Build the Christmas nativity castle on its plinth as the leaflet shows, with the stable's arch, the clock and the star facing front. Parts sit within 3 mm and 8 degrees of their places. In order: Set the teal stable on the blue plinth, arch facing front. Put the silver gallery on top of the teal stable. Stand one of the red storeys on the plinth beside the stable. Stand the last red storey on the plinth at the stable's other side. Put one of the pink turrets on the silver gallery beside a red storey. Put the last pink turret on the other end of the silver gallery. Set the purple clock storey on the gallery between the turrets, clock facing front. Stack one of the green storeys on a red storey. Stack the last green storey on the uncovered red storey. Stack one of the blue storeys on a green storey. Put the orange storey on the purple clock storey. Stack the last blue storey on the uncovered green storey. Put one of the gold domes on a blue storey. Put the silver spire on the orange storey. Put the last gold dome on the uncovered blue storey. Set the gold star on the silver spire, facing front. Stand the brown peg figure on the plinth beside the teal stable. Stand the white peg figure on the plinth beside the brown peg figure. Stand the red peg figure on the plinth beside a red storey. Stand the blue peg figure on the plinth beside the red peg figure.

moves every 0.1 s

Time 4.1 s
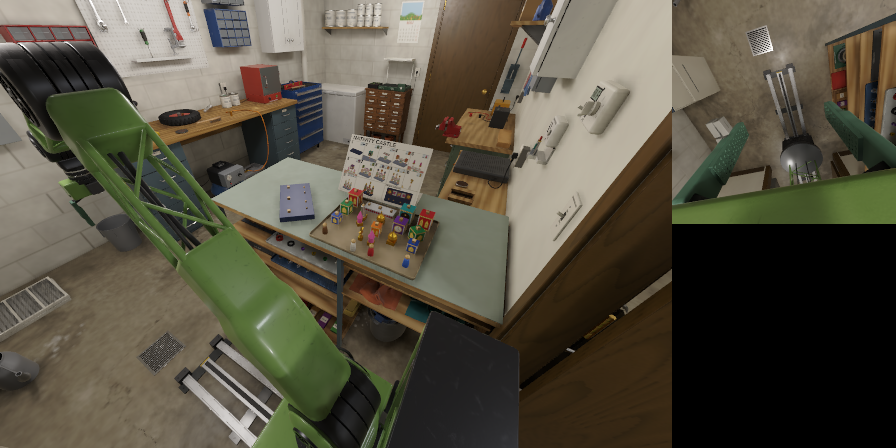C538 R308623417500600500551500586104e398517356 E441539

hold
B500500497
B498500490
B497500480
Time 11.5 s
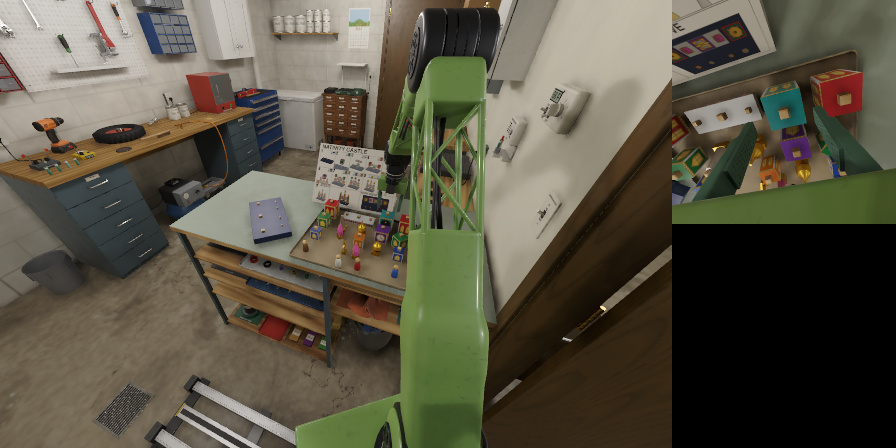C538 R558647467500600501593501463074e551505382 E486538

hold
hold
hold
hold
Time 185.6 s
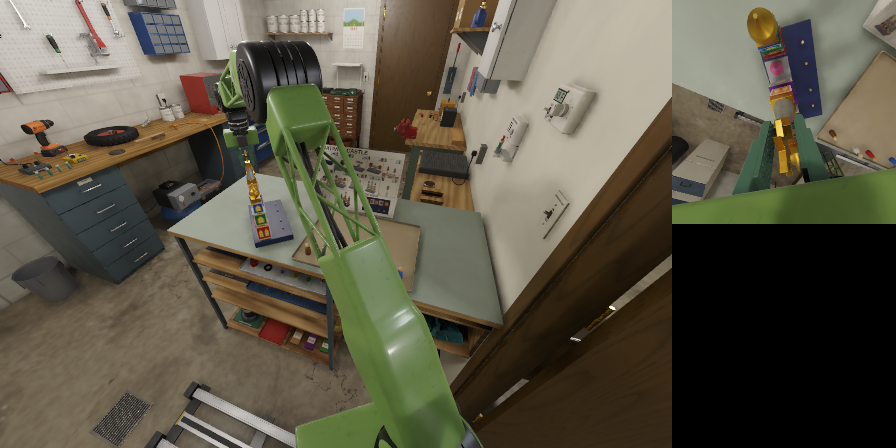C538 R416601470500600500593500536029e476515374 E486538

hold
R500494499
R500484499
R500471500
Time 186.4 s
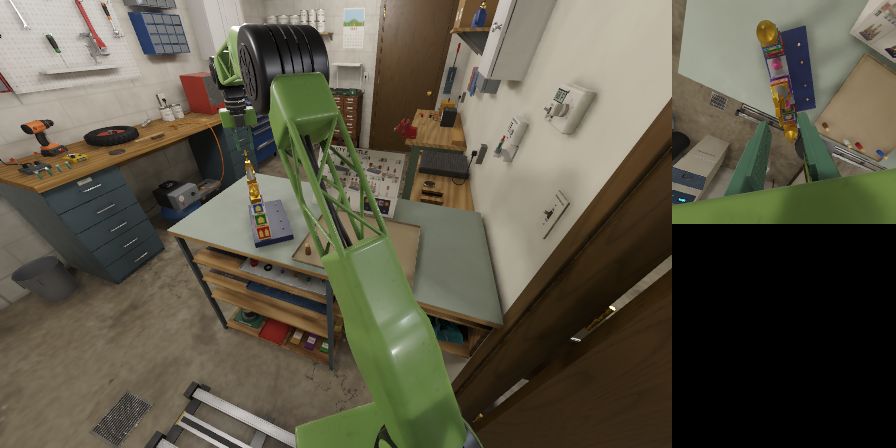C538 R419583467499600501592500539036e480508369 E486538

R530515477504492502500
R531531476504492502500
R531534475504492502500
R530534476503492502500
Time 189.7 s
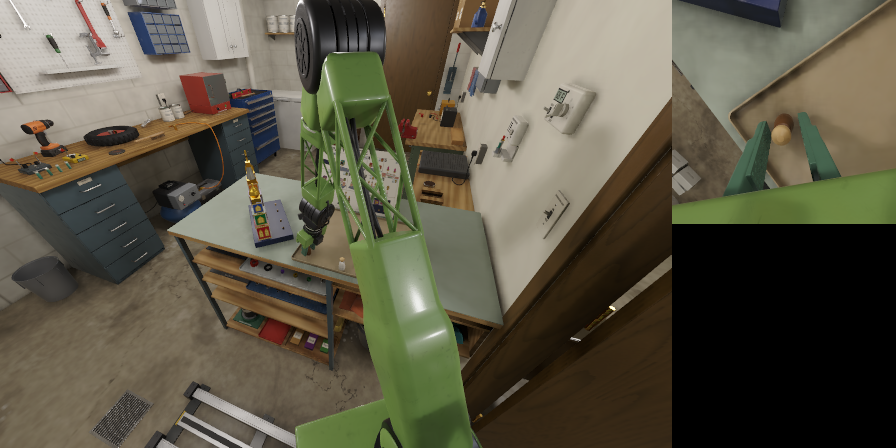C538 R473671425480596517563500577036e502503372 E486538

hold
R500502500
hold
R500500500500500500464
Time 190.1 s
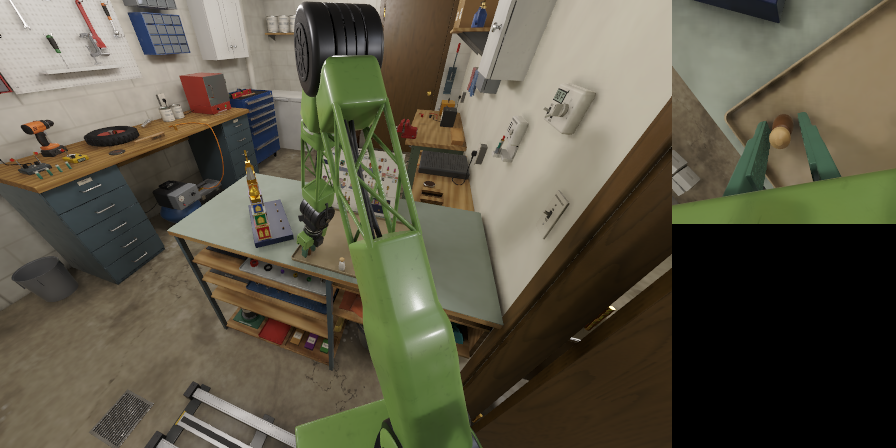C538 R473672425480596517563500577036e501504373 E486538

R500500500
hold
hold
hold
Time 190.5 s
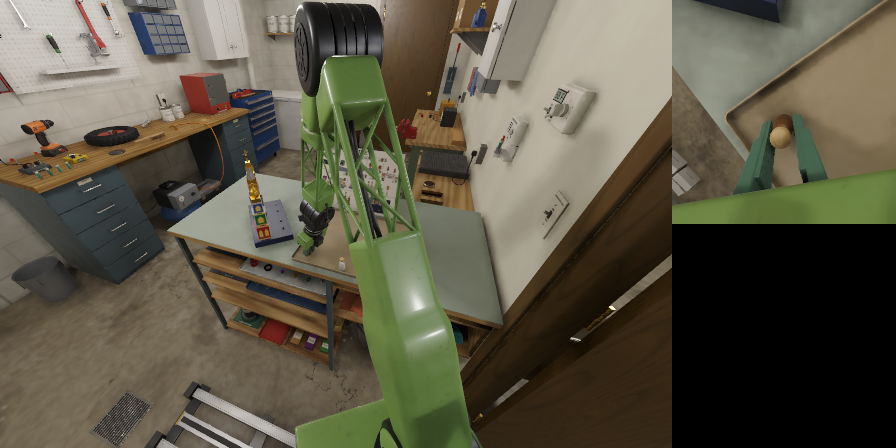C538 R473672425480596517563500577023e501504373 E486538

hold
R500496500
R500488500
R500480500
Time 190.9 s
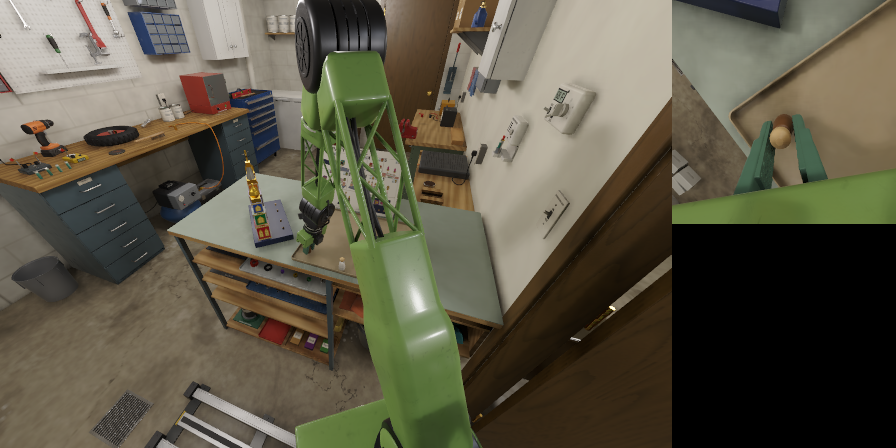C538 R473669425480596517563500577023e502502372 E486538

R500476500
R500480500
R500490500
hold
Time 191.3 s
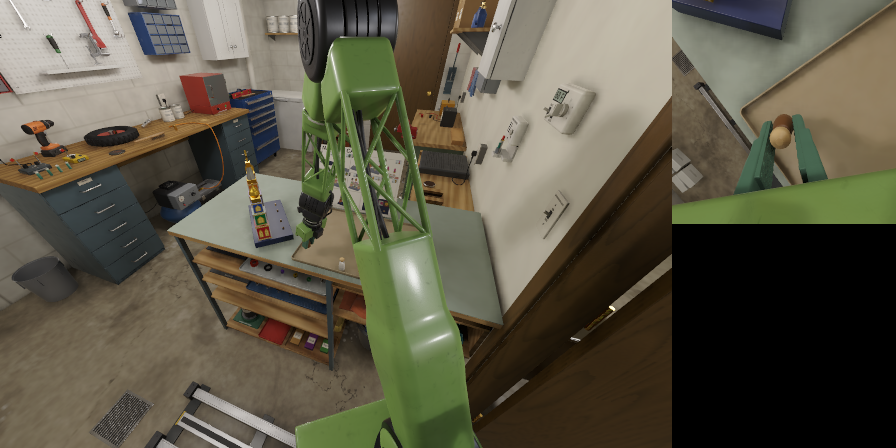C538 R473662425480596517563500577023e504498366 E486538

hold
hold
R493499509500496500500
R486498520500493500500
R479497531500489500500
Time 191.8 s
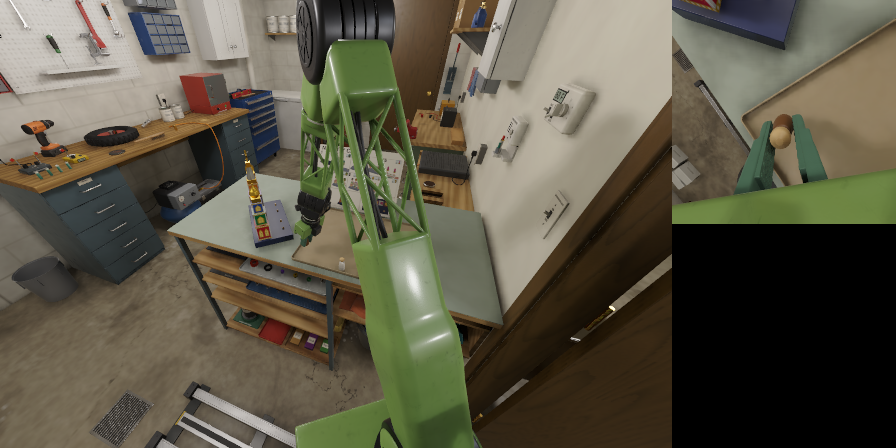C538 R470662429479596516559500581023e503499368 E486538

R473495539500486500500
R470495544500484500500
R469494546501484501500
R470494546501484501500
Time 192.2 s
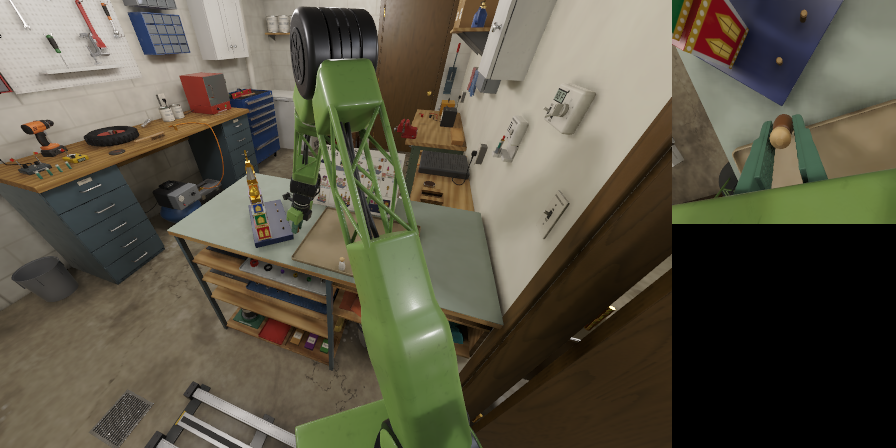C538 R457659447476597510539500592023e499506375 E486538

R470494545500484501500
R470495545500484501500
R470495545501484500500
R470495545501484500500
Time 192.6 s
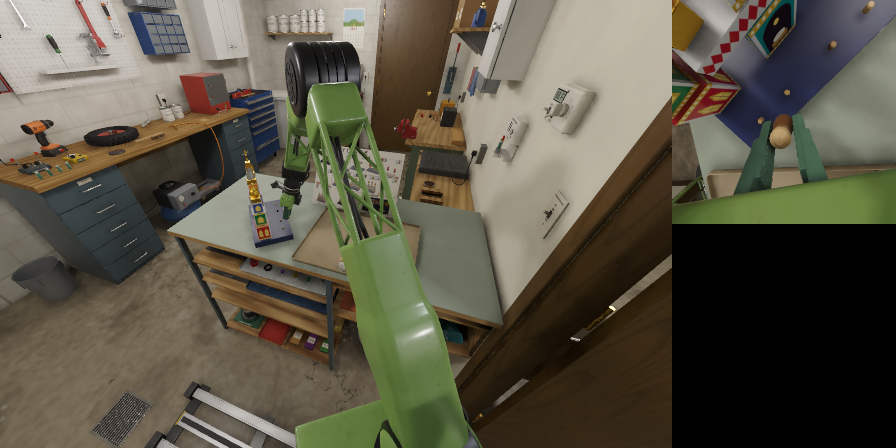C538 R444657466474597504516500599023e493517386 E486538

R470495545501484501500
R471498544500485501500
R474501539500487501500
R483511525501491500500
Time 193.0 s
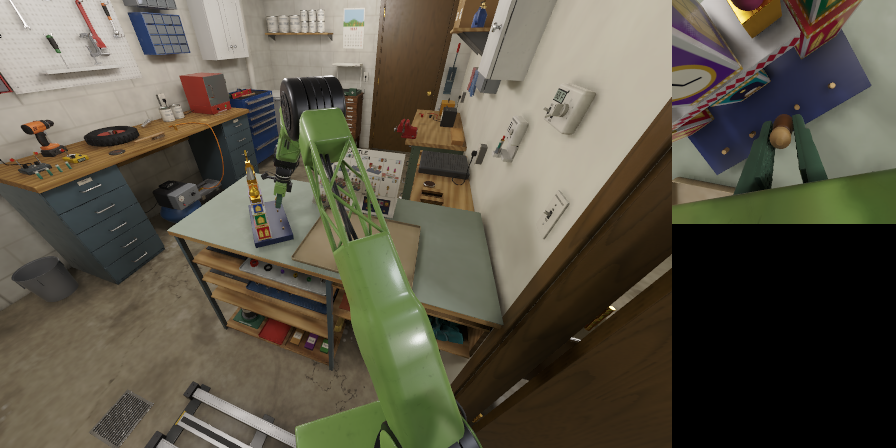C538 R432656485474596497493501600023e487532397 E486538

R493516510
R498512502
R500505500
hold
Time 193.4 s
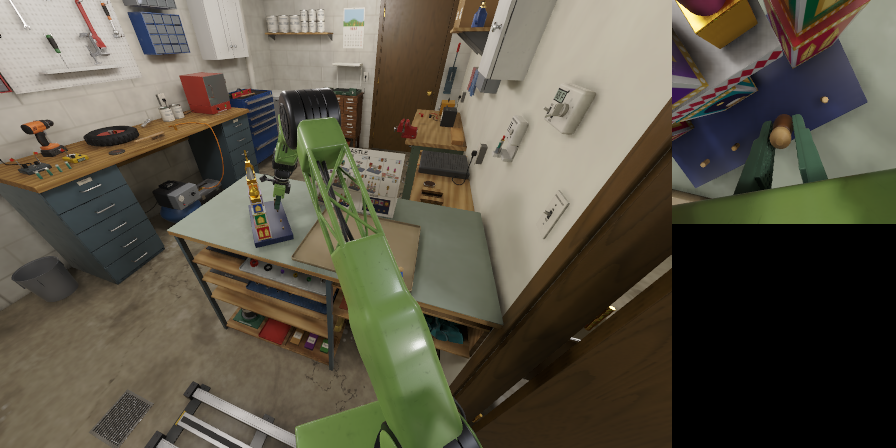C538 R430661487474596498490500599023e485537400 E486538

hold
hold
R500503500
R500507501
R500509501
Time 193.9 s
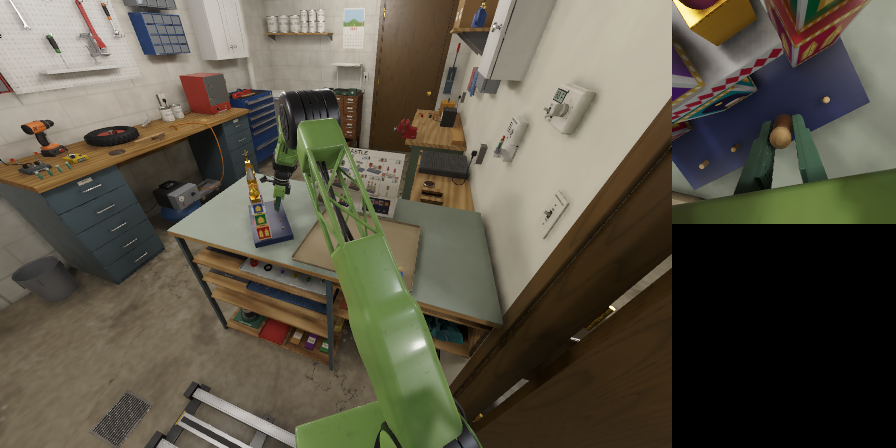C538 R430662487474596498490500600023e485537400 E486538

R500508500
R500508500
R500508500
R500505500
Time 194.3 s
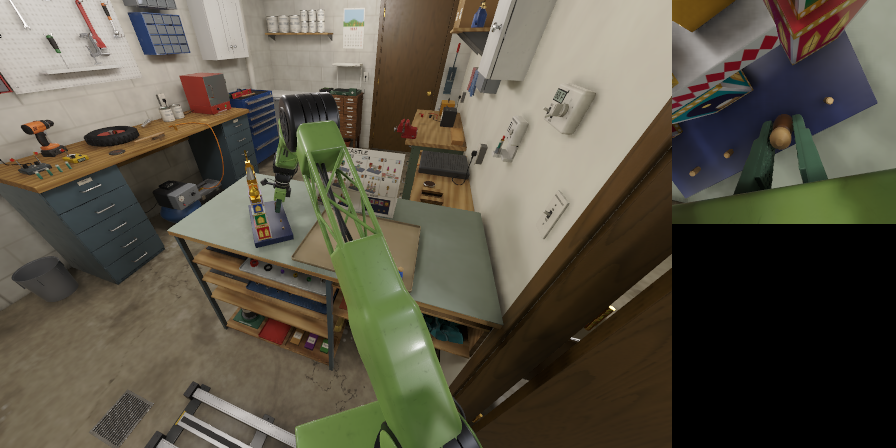C538 R430666488474596498490500600023e485539401 E486538

hold
hold
R500501500500500500513
hold
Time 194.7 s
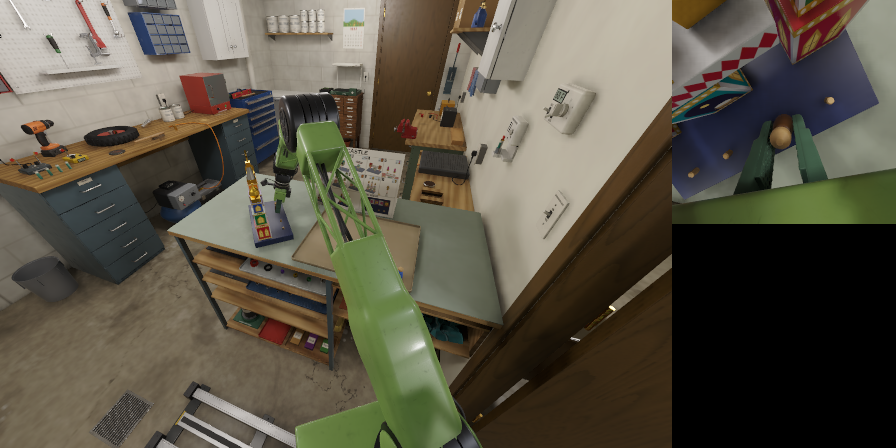C538 R430666488474596498490500600026e485539402 E486538

hold
hold
R500494500
R500485500
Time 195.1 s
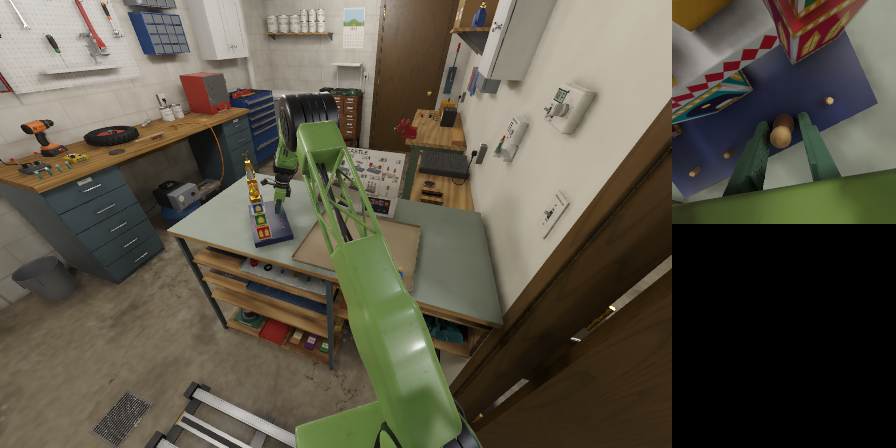C538 R430664487474596498490500600036e485539401 E486538

R501472498500499500500
R503460496
R511460488500496500500
R522471475500491499500
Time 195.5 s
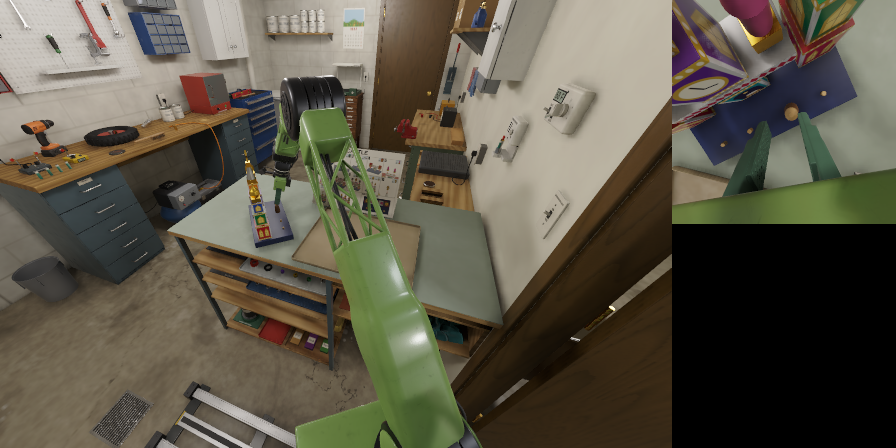C538 R432651485474596497487499599036e488530396 E486538

R530485466500487499500
R534494461500486499500
R536501460499486499500
R536503460500486498500
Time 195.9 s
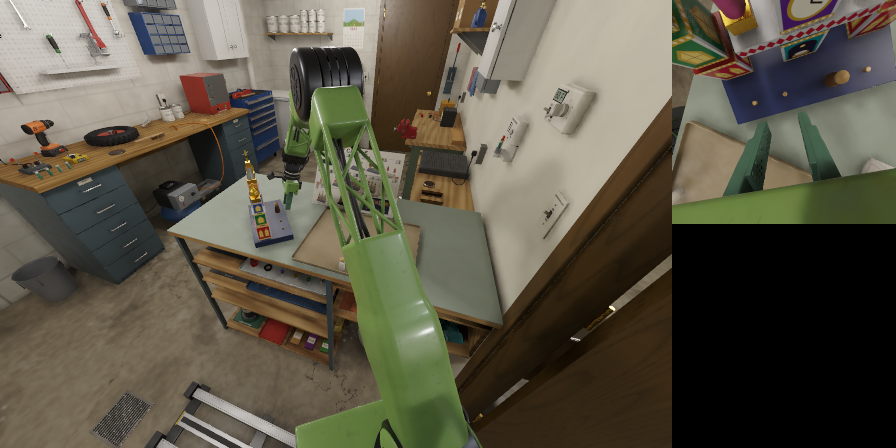C538 R448647467476597492466499594036e496518387 E486538

R536503460500485498500
R536502460500485499500
R537503461500486499500
R537502460500486498500
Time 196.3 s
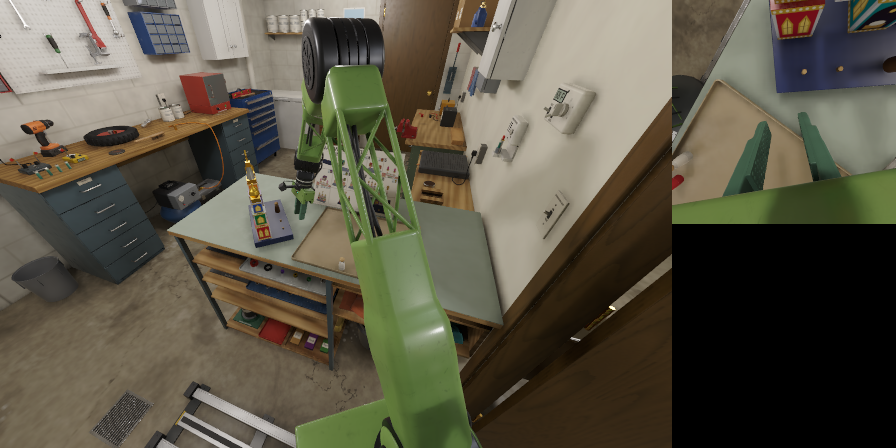C538 R464648450480597488446499584036e503508379 E486538

R536502460500485498500
R536503460500485498500
R536502461500486499500
R536502460500486499500
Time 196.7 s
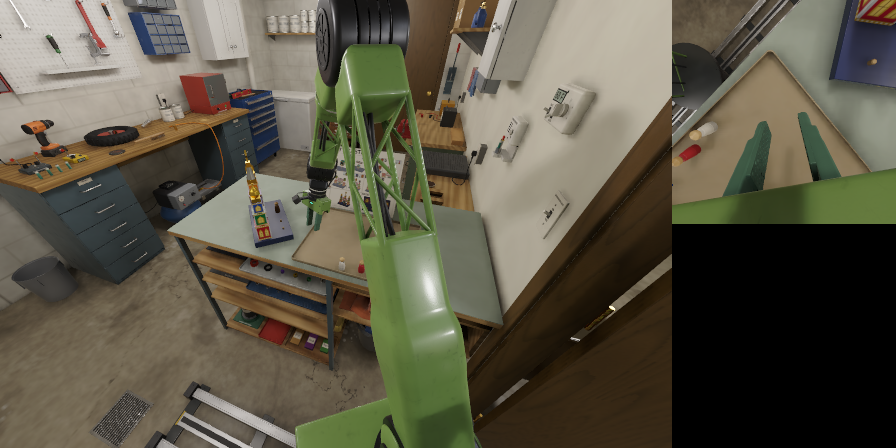C538 R480649433484598485429499571036e510500371 E486538

R536502461501486499500
R536502461501485498500
R536502461500485498500
R536503461500486499500
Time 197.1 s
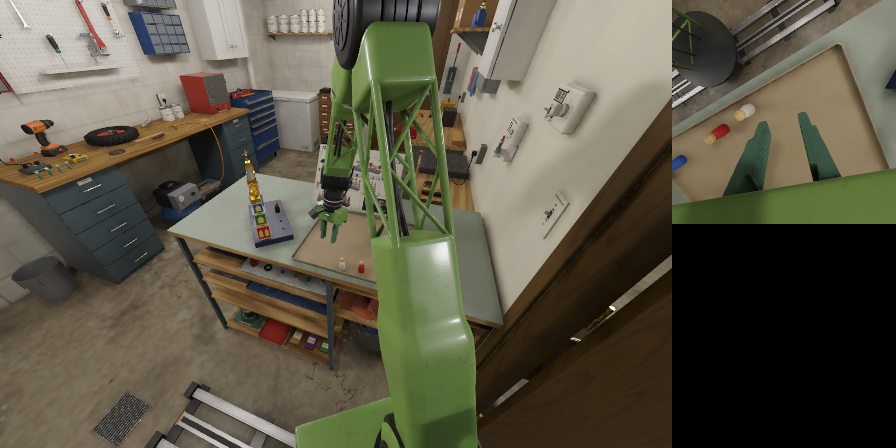C538 R495650416489598484416500554036e517493363 E486538

R534504463501487499500
R529507468501488499500
R520512479500492499500
R509517491
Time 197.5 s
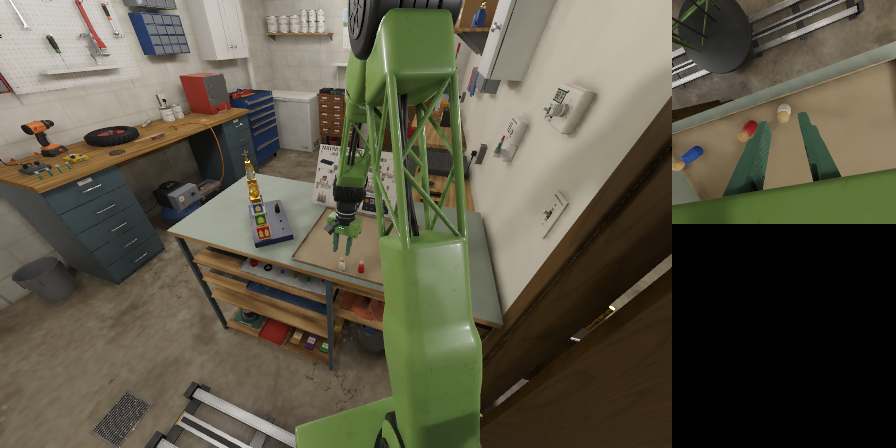C538 R506654404492598484409500541036e522490360 E486538

R502515498
hold
hold
hold
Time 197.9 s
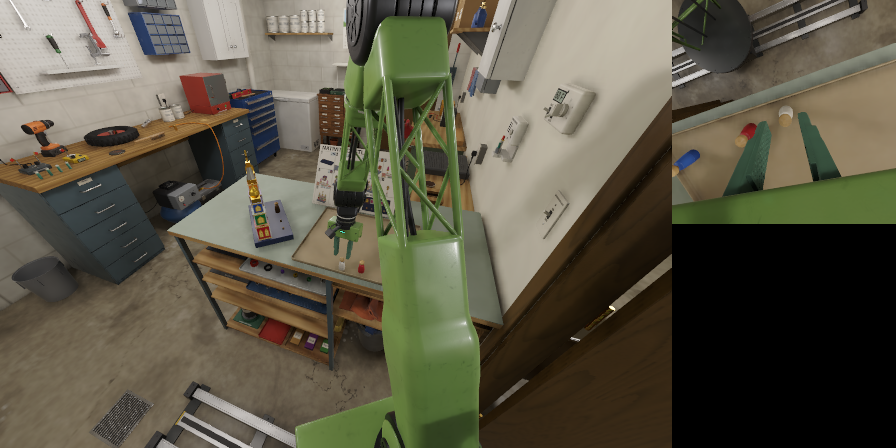C538 R506657404493598484409500541036e522492362 E486538

hold
hold
R500507500
R500515501
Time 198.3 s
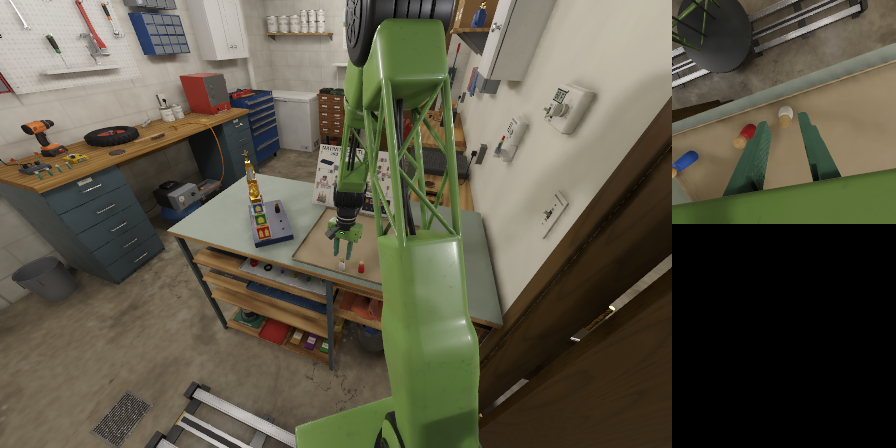C538 R506659404493598484409500541036e522492363 E486538

R500519501
R500520500
R500520500
R500520501500499500500
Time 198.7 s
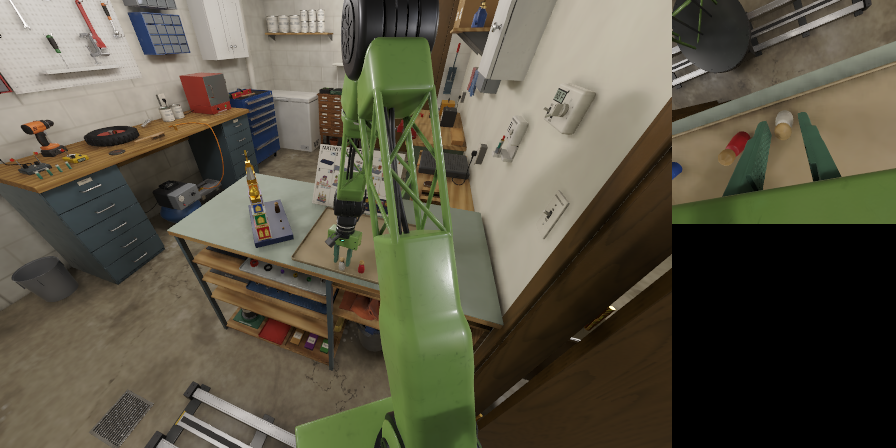C538 R506668404493598483409500541036e520498371 E486538

R500517501
R500514500
R500508500
hold
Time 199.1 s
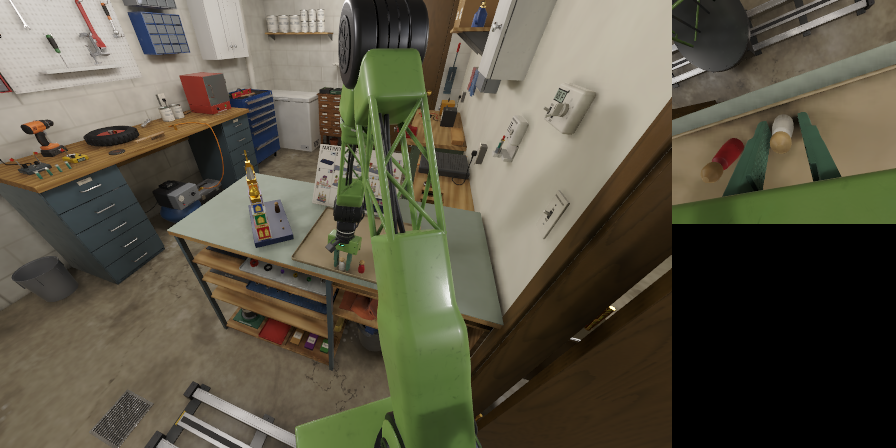C538 R506672404493598483408500540036e519502376 E486538

hold
R500500500500500500464
hold
hold
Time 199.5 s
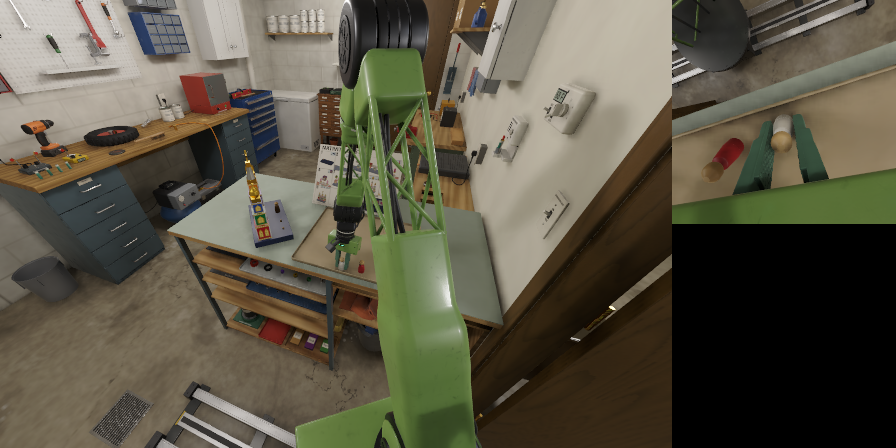C538 R506672404493598483408500540023e519502376 E486538

hold
hold
hold
R500496500
R500488500
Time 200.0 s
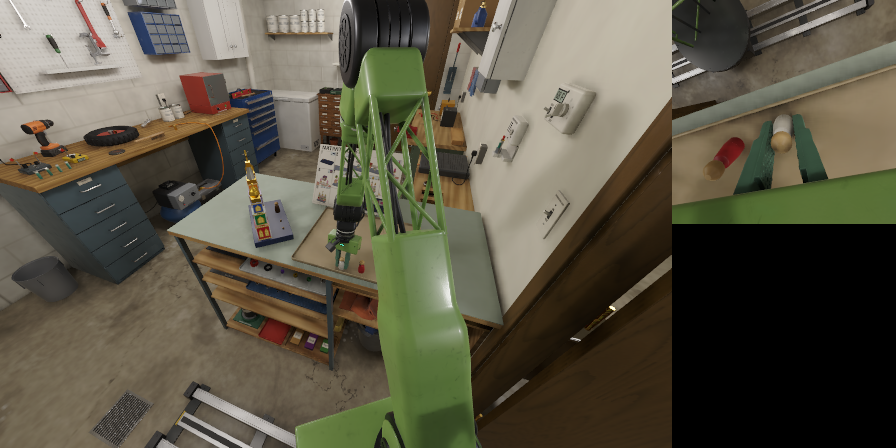C538 R506671404493598483408500540023e519501375 E486538

R500480500
R500475500
R500480500
R500490500
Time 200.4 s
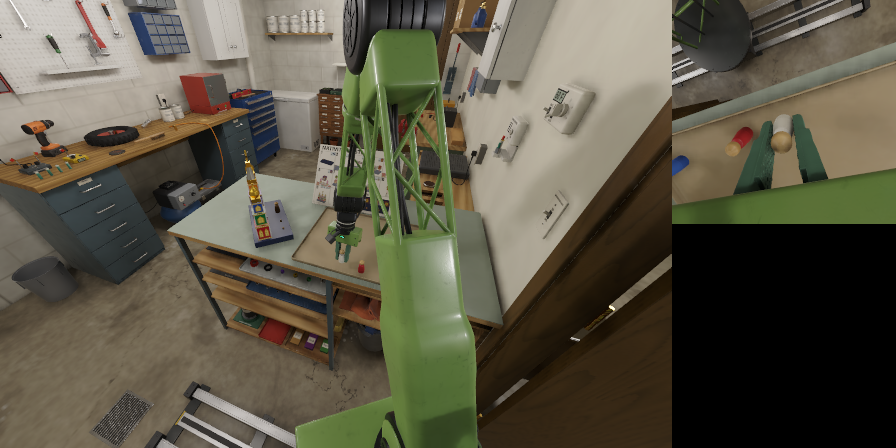C538 R506662404493598484408500540023e521495368 E486538

hold
hold
hold
R493499508500502500500
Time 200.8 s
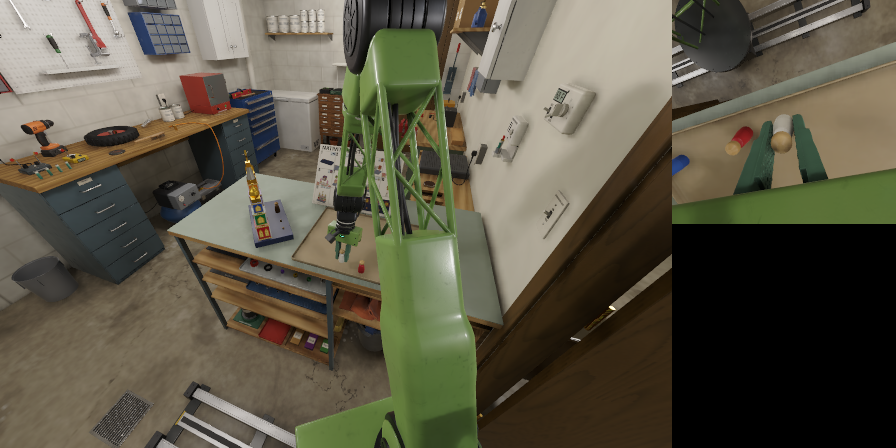C538 R506662405493598483409500541023e521495367 E486538

R485497517500504500500
R476495528500507500500
R470493536500509500500
R467492541500509500500
